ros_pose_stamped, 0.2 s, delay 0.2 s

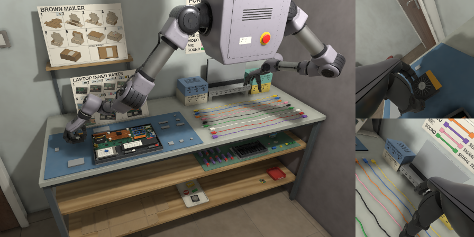R 320 -370 172, 0 0 -100, 97 25 0, 96, tips 15 -12 123, 26 105 124, 5 106 125, -16 106 122, -40 102 103. L 302 700 65, 0 -1 -100, -1 -100 1, 53, tips 15 -12 124, 23 -80 125, 5 -80 125, -12 -41 58, -27 -38 53. Base. Camera -858 607 814, 80 -32 -52, -37 -93 0
right_pose: {position: {x: 0.3197, y: -0.3701, z: 0.1725}, orientation: {x: 0.614, y: 0.789, z: 0.001, w: 0.000}}
right_gripper: {position: 0.0960}
right_thumb: {thumb_x: 0.0150, thumb_y: -0.0120, thumb_z: 0.1231}
right_index: {index_x: 0.0259, index_y: 0.1055, index_z: 0.1244}
right_middle: {middle_x: 0.0050, middle_y: 0.1063, middle_z: 0.1253}
right_ring: {ring_x: -0.0161, ring_y: 0.1062, ring_z: 0.1217}
right_little: {little_x: -0.0397, little_y: 0.1020, little_z: 0.1032}
left_pose: {position: {x: 0.3016, y: 0.7004, z: 0.0651}, orientation: {x: 1.000, y: -0.005, z: 0.002, w: 0.004}}
left_gripper: {position: 0.0530}
left_thumb: {thumb_x: 0.0148, thumb_y: -0.0117, thumb_z: 0.1242}
left_index: {index_x: 0.0234, index_y: -0.0796, index_z: 0.1253}
left_middle: {middle_x: 0.0050, middle_y: -0.0798, middle_z: 0.1253}
left_ring: {ring_x: -0.0116, ring_y: -0.0411, ring_z: 0.0578}
left_little: {little_x: -0.0274, little_y: -0.0385, little_z: 0.0528}
base: {forward: 0.0000, left: 0.0000, turn_left: 0.000}

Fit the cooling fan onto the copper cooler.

right_pose: {position: {x: 0.3199, y: -0.3701, z: 0.1726}, orientation: {x: 0.614, y: 0.789, z: 0.001, w: 0.000}}
right_thumb: {thumb_x: 0.0150, thumb_y: -0.0119, thumb_z: 0.1231}
right_index: {index_x: 0.0259, index_y: 0.1054, index_z: 0.1244}
right_middle: {middle_x: 0.0050, middle_y: 0.1062, middle_z: 0.1253}
right_ring: {ring_x: -0.0161, ring_y: 0.1062, ring_z: 0.1218}
left_pose: {position: {x: 0.3014, y: 0.6929, z: 0.0666}, orientation: {x: 1.000, y: -0.005, z: 0.001, w: 0.005}}
left_gripper: {position: 0.0381}
left_thumb: {thumb_x: 0.0159, thumb_y: -0.0272, thumb_z: 0.1223}
left_index: {index_x: 0.0225, index_y: -0.0713, index_z: 0.1246}
left_middle: {middle_x: 0.0050, middle_y: -0.0724, middle_z: 0.1234}
left_ring: {ring_x: -0.0116, ring_y: -0.0420, ring_z: 0.0560}
left_little: {little_x: -0.0273, little_y: -0.0393, little_z: 0.0510}
base: {forward: 0.0000, left: -0.0002, turn_left: 0.000}
